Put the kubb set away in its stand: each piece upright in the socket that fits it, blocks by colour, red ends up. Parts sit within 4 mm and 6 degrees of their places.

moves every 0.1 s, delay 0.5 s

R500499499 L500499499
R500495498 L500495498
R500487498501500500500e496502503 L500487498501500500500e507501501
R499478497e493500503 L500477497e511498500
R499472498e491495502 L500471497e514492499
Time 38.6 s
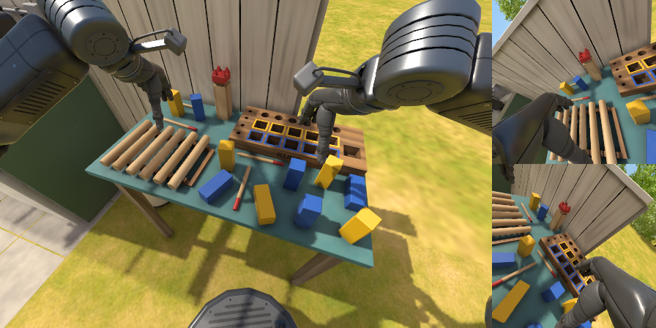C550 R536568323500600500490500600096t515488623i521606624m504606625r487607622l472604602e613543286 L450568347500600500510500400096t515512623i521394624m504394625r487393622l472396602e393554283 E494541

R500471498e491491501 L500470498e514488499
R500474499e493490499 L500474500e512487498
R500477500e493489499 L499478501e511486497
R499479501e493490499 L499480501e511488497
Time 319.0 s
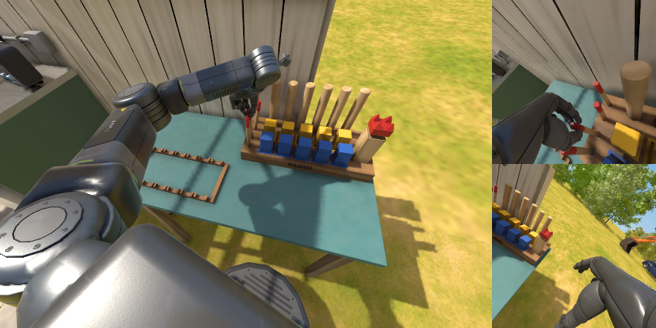C553 R620569272505598517527482595096t515488623i523606624m506606625r490540567l479539560e621552167 L498607385508600499566494425006t515465624i524445625m506443625r490460566l478461560e437567339 E531550

L506498499498490503500t502490497r500500497l500500498e517492502
L502502499l500500498e510497501
L500503500499498500500t503489497r500499497l500499498e504495501
L499502499l500499498e500495501
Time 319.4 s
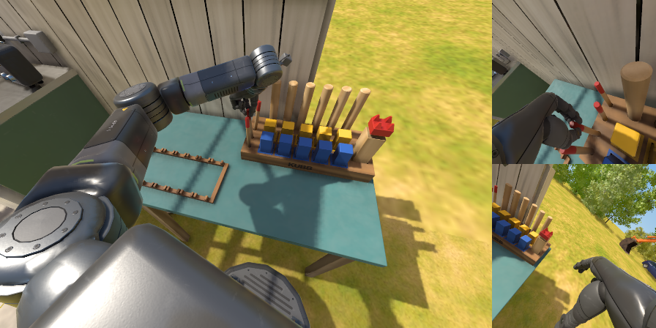C553 R621569272505598517527482595096t515488623i523606624m506606625r490540567l479539560e622552167 L500606385507600499571494430004t514463624i524446626m506442625r490460562l479460556e443565340 E531550

L499502499l500499498e498497500
L499503499i498507497r500499499e498496500
L499503500t503489496l500499499e501495501
L499501500502500502500t503488496r500498499e502494501
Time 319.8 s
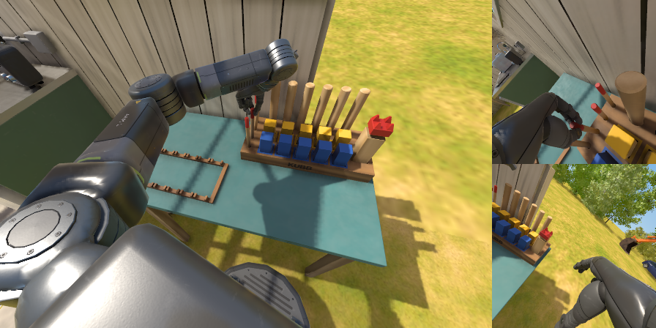C553 R620569272504598517527482595096t515488623i523606624m506606625r490540567l479539560e621552167 L502606384503600497579496439004t514463625i524446626m506442625r490460559l479460553e448562341 E531550

L499500499503500504500e504494501
L500500499503500503500
Lt503488496i498508497
Lm500505498r499499500
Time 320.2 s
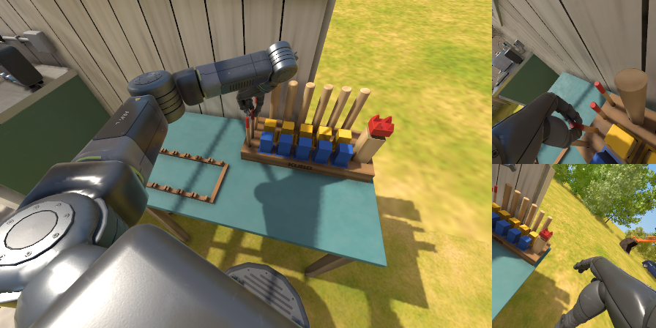C553 R620569272505598517527482595096t515488623i523606624m506606625r490540567l479539560e621552167 L502607384504600497579495439004t514463625i524446626m506442625r490459557l478459551e447560341 E531550

hold
hold
Lt501494499i499504499m500502499
Lt499500500i499500500m499500500r501500500
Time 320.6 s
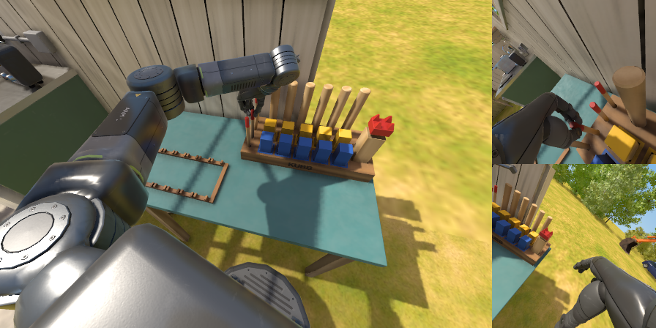C553 R620569272504598517527482595096t515488623i523606624m506606625r490540567l479539560e621552167 L502607384500600501579500439004t514463624i524446626m506442625r490457556l478458551e448559341 E531550

Lt500501500i500499500m500499500
Lt500501500i500498500m500498500
Lt501502500i500498500m500497500
Lt501502500i500497500m500497500
Lt501508499i500489499m500492500r500502503l501502502
Lt500508500i499489500m500492500r499501504l500501503
Li499491500m500495500r499502506l501502506
Lt500503500r500501503l500501504
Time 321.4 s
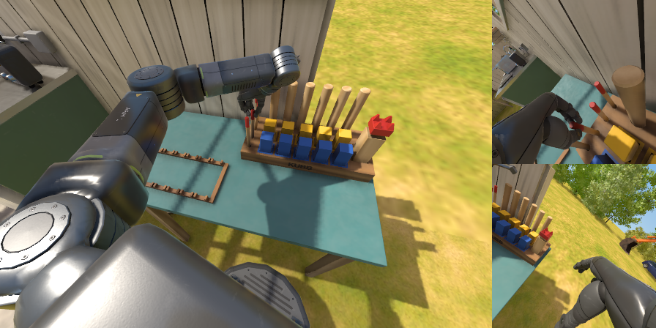C553 R620569272504598517527482595096t515488623i523606624m506606625r490540567l479539560e621552167 L502607384500600500579500439008t514465625i525444626m506440625r491457556l478458551e449559341 E531550

Li500499500r500500502
Lr500500502l500500502
L499495499
L498489499r500500502e500488501
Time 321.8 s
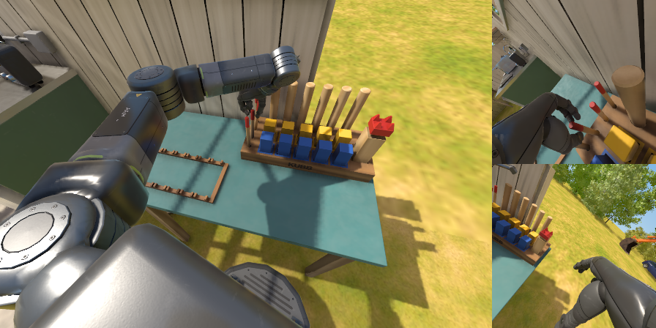C553 R620569272504598517527482595096t515488623i523606624m506606625r490540567l479539560e621552167 L502607384500600500579500439025t515473625i524433626m506432625r490458560l478459554e449559341 E531550

L497479500r500500502l500500501e499477501
L496470501e497468500
L497472500l501500501e500473500
L497484500r500501501
L498495499
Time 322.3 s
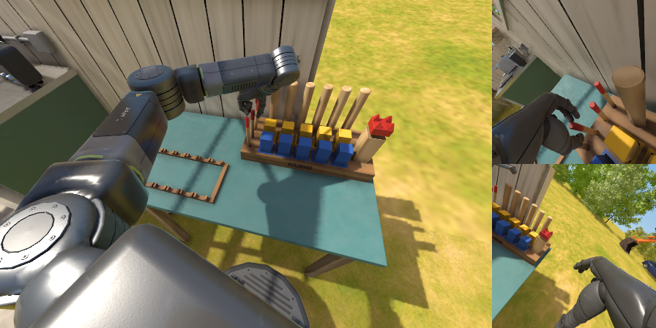C553 R620569272504598517527482595096t515488623i523606624m506606625r490540567l479539560e621552167 L502606384500600500579500439027t515474624i524432626m506432625r490459564l478460558e448557341 E531550

Ll500501501
L499499500
hold
hold
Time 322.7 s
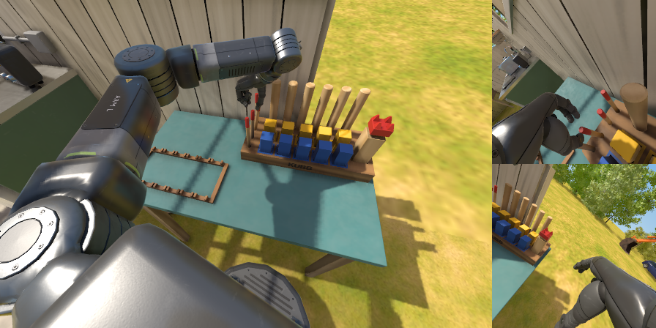C553 R620569272504598517527483595096t515488623i523606624m506606625r490540567l479539560e621552168 L502596384500600501579500439027t515474624i524432626m506432625r490459565l479460559e448547342 E531550

L510496514500500504500t500501500i500499500m500499500e523486499
L521494528500500508500e548479497
L523496531501501509500e552485495
L517503524501501507500
L508503513
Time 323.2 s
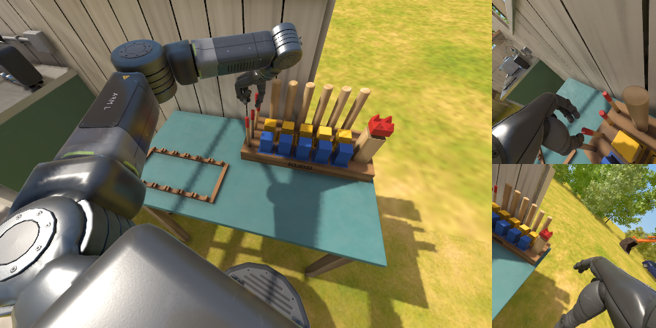C553 R620569272505598517527482595096t515488623i523606624m506606625r490540567l479539560e621552167 L501596384500600500579500439027t515474624i524432626m506432625r490460566l479461560e448547341 E531550

hold
hold
L498499500500500500500
L499499500
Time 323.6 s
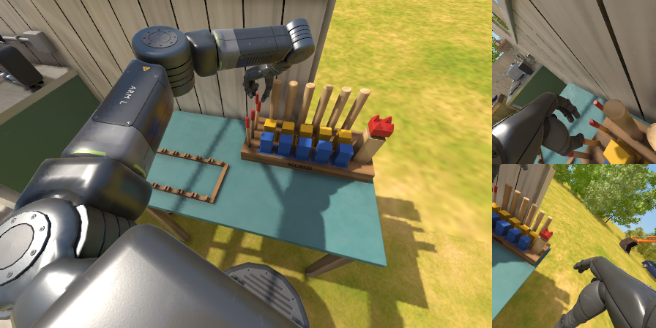C553 R620569272504598517527483595096t515488623i523606624m506606625r490540567l479539560e621552167 L508596394490600500579508439028t515475624i524431626m506431625r490460566l479461560e465542340 E531550

hold
L498505499
L497514499500499500500
L496520500
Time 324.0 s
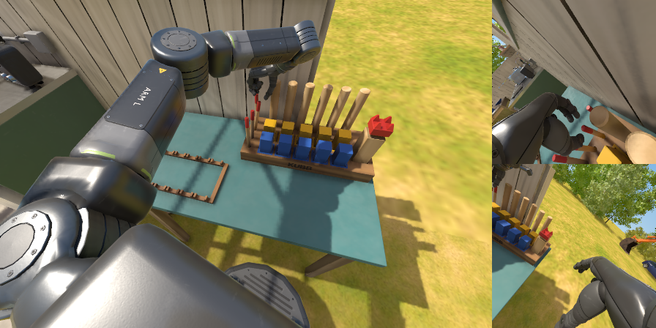C553 R620569272505598517527482595096t515488623i523606624m506606625r490540567l479539560e621552167 L510596396489599501578510439029t515475624i524431626m506431625r490460566l479461560e468543340 E531550

L496520501
L497517501501500500500
L497513500
L497509499
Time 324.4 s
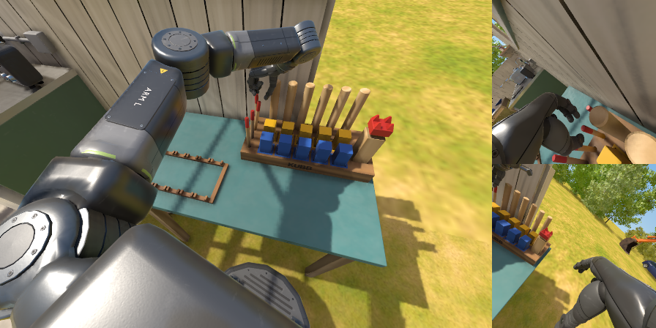C553 R620569272504598517527483595096t515488623i523606624m506606625r490540567l479539560e621552167 L510598396488599501578510439029t515475624i524431626m506431625r490460566l479461560e467544340 E531550

hold
hold
hold
hold
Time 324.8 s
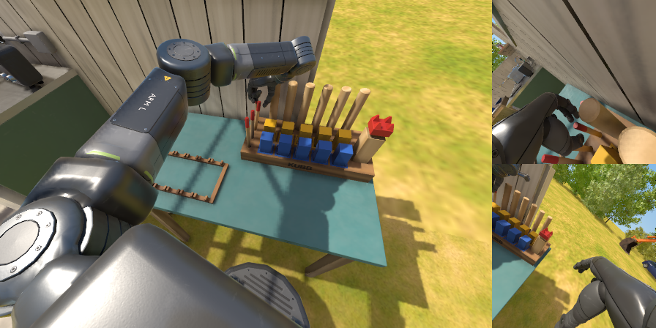C553 R620569272504598517527483595096t515488623i523606624m506606625r490540567l479539560e621552167 L509606397488599501579510439029t515475624i524431626m506431625r490460566l479461560e467549340 E531550

hold
Lt500495500i500506500m500505500
hold
Lt500495500i500507500m500505500
Lt500496500i500507500m500505500
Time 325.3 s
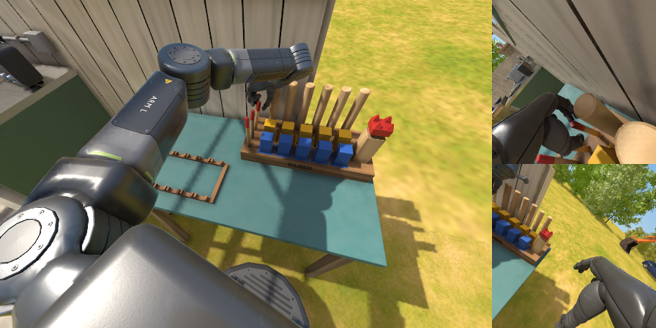C553 R620569272504598517527482595096t515488623i523606624m506606625r490540567l479539560e621552167 L508608397488599501579510439029t515475624i524431626m506431625r490460566l479461560e467549340 E531550

Lt500496500i500507500m500505500
Lt500496500i500507500m500505500
Lt500496500i500507499m500505500
Lt500496500i499506499m500505500
Lt500498499i499502499m500501499
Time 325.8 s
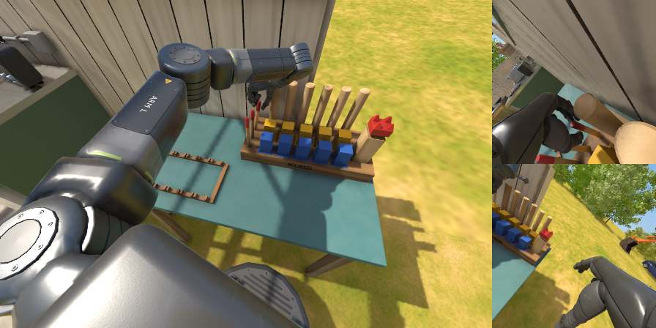C553 R620569272504598517527482595096t515488623i523606624m506606625r490540567l479539560e621552167 L508608397488599501579510439016t515469624i524439626m506437625r490460566l479461560e467549340 E531550

Lt501494498i499502499m500502498r500500499l500499499
Lt501489496i499503498m500504497r500500497l501500497
Lt501490497
L496496500499500497500t501493498i499503499r500500497l501500497
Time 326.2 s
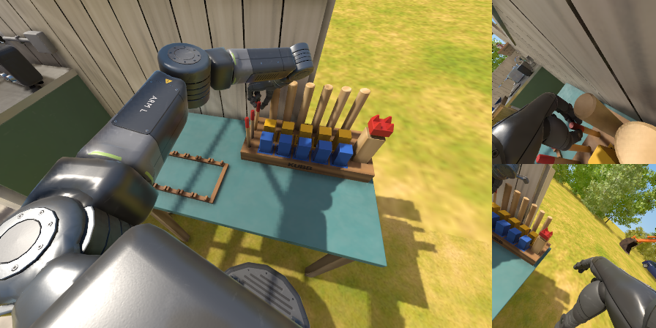C553 R620569272504598517527482595096t515488623i523606624m506606625r490540567l479539560e621552167 L508607397488599501579510439006t515466625i524447626m506442626r490460566l479461560e467549340 E531550

L492492499497500491500r500500497l501500497
L489491499497500488500t500494498r500500497
L490495499498499489500r500500497l500500498
L494500499498500493500
